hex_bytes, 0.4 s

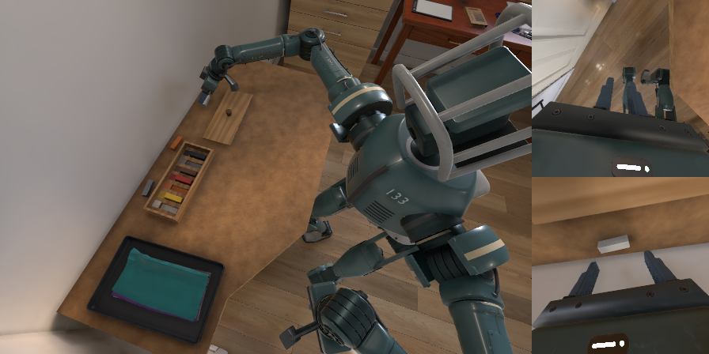R -215 746 791, -48 87 10, -20 0 -98, 80. L 140 626 -3, 0 100 0, -16 0 99, 24. Base. Camera 808, 4 88 48, 100 -5 0

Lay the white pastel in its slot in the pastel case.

80E75A8CB800800800453800800800800800800C74800800800
